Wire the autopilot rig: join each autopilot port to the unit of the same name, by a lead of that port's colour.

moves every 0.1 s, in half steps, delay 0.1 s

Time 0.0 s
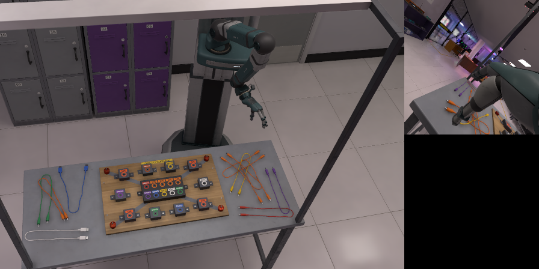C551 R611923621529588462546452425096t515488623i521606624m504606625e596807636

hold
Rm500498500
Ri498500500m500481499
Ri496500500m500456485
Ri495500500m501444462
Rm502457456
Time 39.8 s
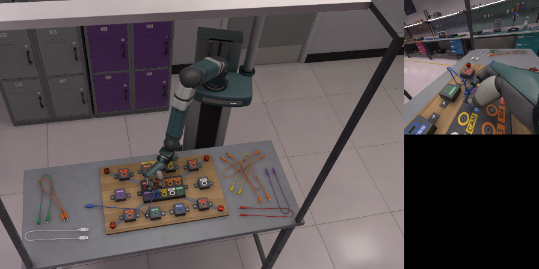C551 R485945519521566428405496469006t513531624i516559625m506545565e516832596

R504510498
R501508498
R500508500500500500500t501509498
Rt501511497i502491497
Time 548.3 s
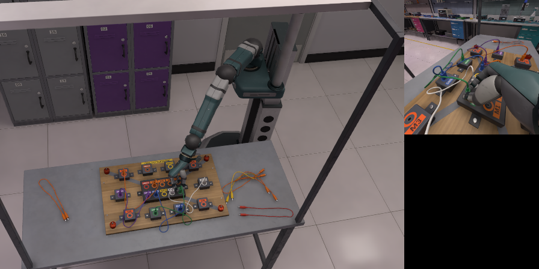C551 R514949527528578444406509466001t517535624i516558625m506545563e559856633

hold
hold
hold
R495484513i500500499
R489466526500502500500
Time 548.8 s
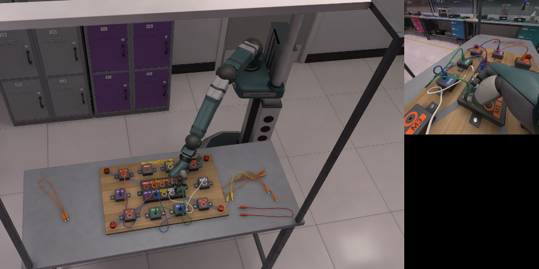C551 R514949527528578444406509466004t517534624i516560625m506545563e560856633

R487440527499502502500
R490424522501500503500t499498500i500500501m500499505
R495424513505490512500t498498500i499501501m500499504
R499432506508482521500t498492500i499508501m500499508
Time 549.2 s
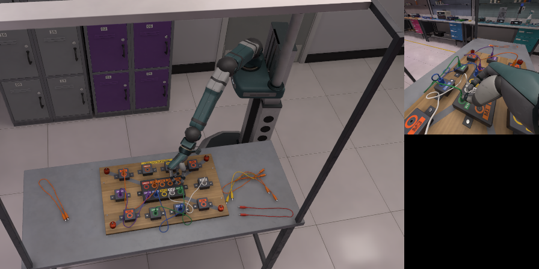C551 R512938532526578444406508467004t517533624i516560624m506544564e559844636

R500446500509478524500
R501460498507478523500t499494500
R501474498506484517500m500500502
R501484498505490512500i500501500m500500502
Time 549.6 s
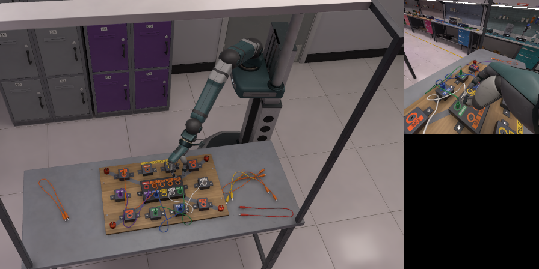C551 R512926533521585452411495454014t515526624i515568625m506543571e561836639

R501492498503494506500m500500502
Rm500500502
hold
hold
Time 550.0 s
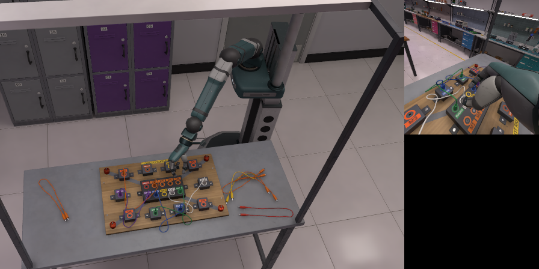C551 R512924533518587455414492449016t515525624i515569625m506543574e561835640

B504500504
B517500516
B533501532
R497504498 B545502546
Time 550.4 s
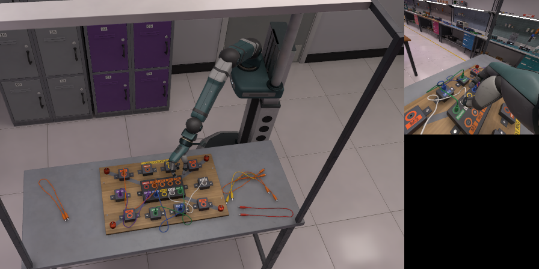C551 R512923531519587455415491447016t515525624i515569625m506543574e560835639

R499504497501500498500 B548502549
B544502543
B531501532
B515501516
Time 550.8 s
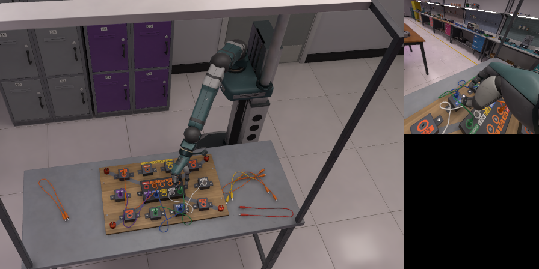C551 R517924516525587458423492437016t515525624i515569625m506543574e550835629

R501496503 B509501503
B515501497
B528500497
B540500498
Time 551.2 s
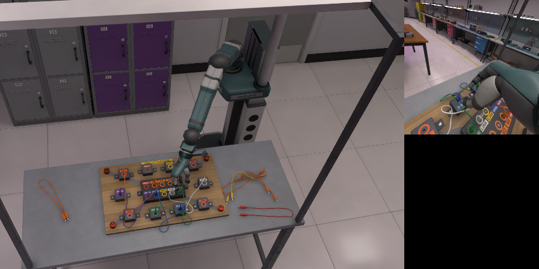C551 R514923513526587459424492436016t515525624i515569625m506543574e546835627

B550501500
B558501501
B564500499
B567500498
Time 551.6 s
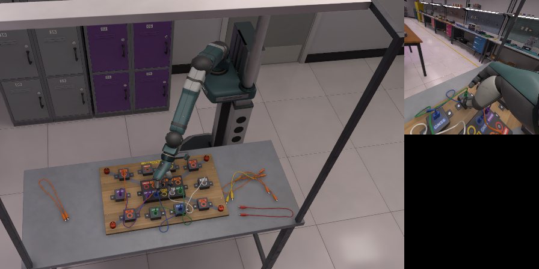C551 R493924507526587459424492436016t515525624i515569625m506543574e527835621

B568500500
B567500501
B563500500
B557500500
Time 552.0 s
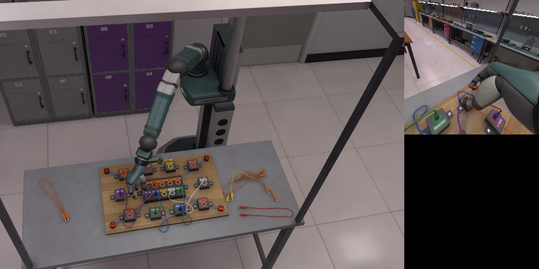C551 R465924500526587459424492436016t515525624i515569625m506543574e500835614

B549500500
B540500500
B529500500
B517500500
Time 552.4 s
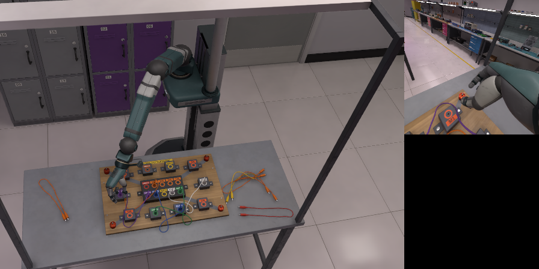C551 R446924494526587459424492436016t515525624i515569625m506543574e479835608

B507500502
R503498502 B504500512
B508501527
R500502500 B514501543
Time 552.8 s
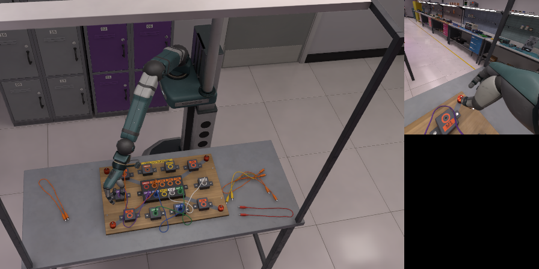C551 R447924492527587459425492434016t515525624i515569625m506543574e475835606

R501502498 B519501555
B523502564
B525502571
B526502572
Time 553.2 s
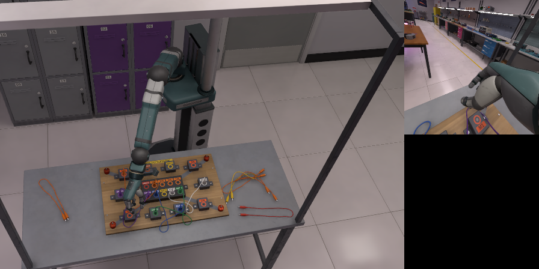C551 R473924481533587464437492422016t515525624i515569625m506543574e481835599

R500500500 B525502570
B523502566
B520502557
B516501545
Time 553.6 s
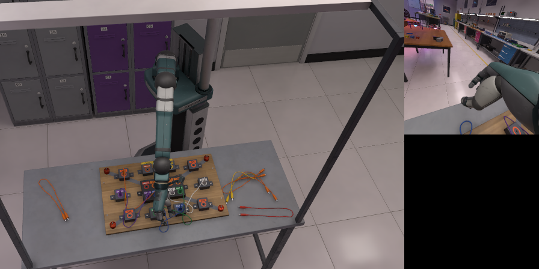C551 R505924472540587472454492411016t515525624i515569625m506543574e489835590

R497498501 B511501531
B505501516
R497498501
hold
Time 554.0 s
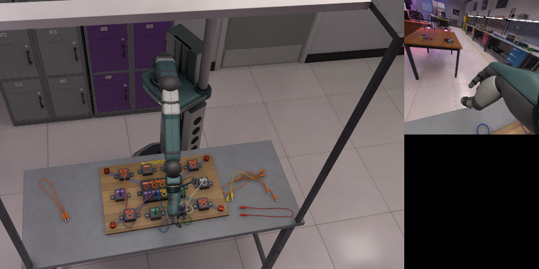C551 R517924471542587475461492408016t515525624i515569625m506543574e494835586

hold
hold
R506502506498496503500 B500500500
R514502513498492508500
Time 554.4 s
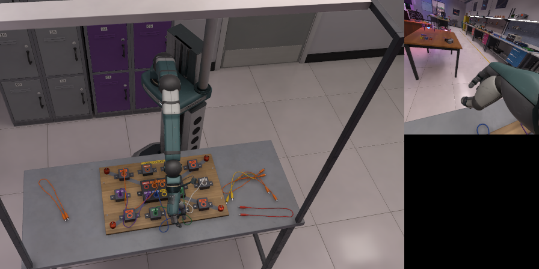C551 R517924471542587475461492408016t515525624i515569625m506543574e494835586

R525506521496484514500
R534508529493478519500
R542510536492474521500
R542508539491472523500
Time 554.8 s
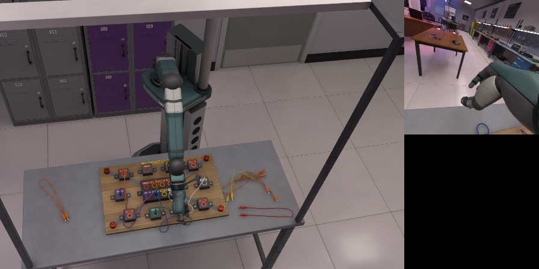C551 R522926476535591476475485404016t515525624i515569625m506543574e496833587

R544506540491472523500
R544506540493472524500
R547504539491472523500
R545504538491472523500
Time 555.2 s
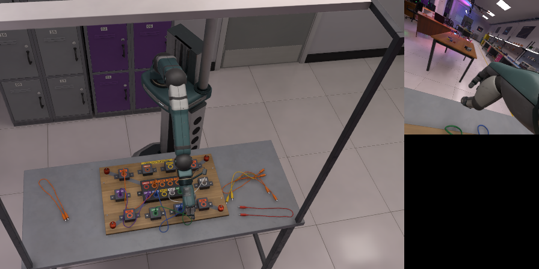C551 R531927484524594477498476403016t515525624i515569625m506543574e499830590

R544504540491472523500
R544502540489472523500
R544502540489472523500
R544504540490472522500
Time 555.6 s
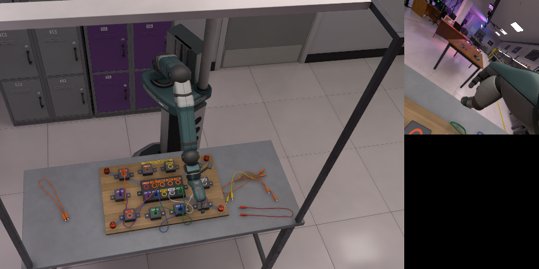C551 R539928492513595473522470407016t515525624i515569625m506543574e504826593

R544502540490472522500
R544504540490472522500
R544504540488472521500
R544502540487472522500
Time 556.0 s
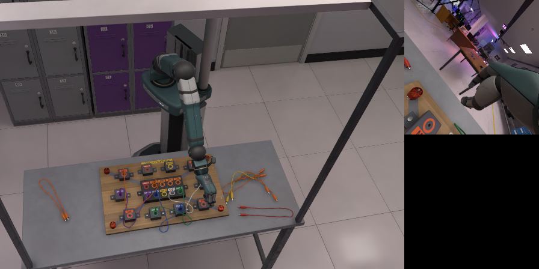C551 R548929500503594466545469416016t515525624i515569625m506543574e508824596

R543502541487472522500
R543502541488474521500
R541502540486474520500
R541502540485474521500
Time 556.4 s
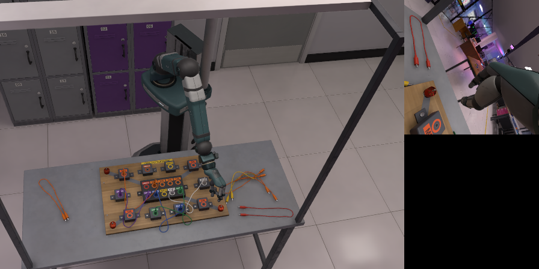C551 R556929508496590457565470430016t515525624i515569625m506543574e512822600

R541502540485474521500
R543500541485474521500
R542504543483474520500
R540508542483474520500
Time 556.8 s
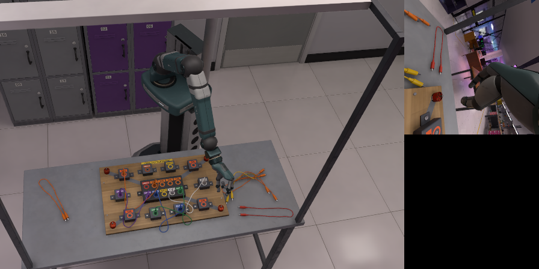C551 R564929516492584446581474448016t515525624i515569625m506543574e516821603

R540516542483474520500
R540522539483474520500
R539536541483474520500
R540546542482474519500
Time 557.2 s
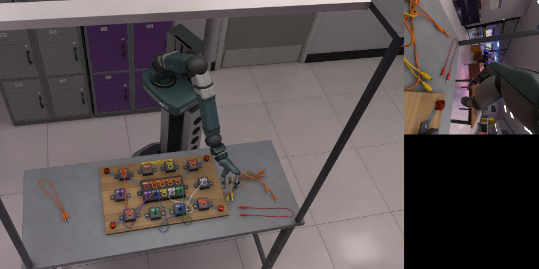C551 R572932524491575434593482467016t515525624i515569625m506543574e521822605

R539560541482474519500
R536570537483476518500
R526574527487484511500
R514574515493492505500
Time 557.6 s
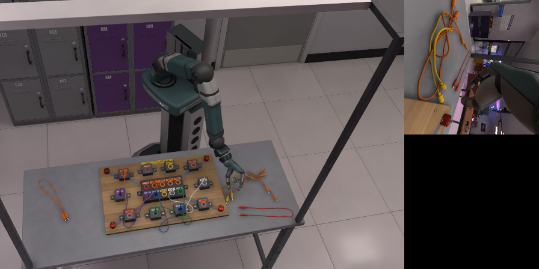C551 R580945531494564424599492486016t515525624i515569625m506543574e529830604

R506558506
R503536502
R501516503
R501504503500500500500
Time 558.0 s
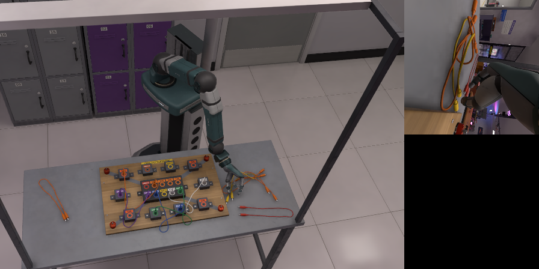C551 R581956532495563422599493488016t515525624i515569625m506543574e533840601

hold
hold
R493510491500502500500t500501500
R489520487t500505499i500495499m500501499
R490522489500502500500t500505500i500495500m500501500
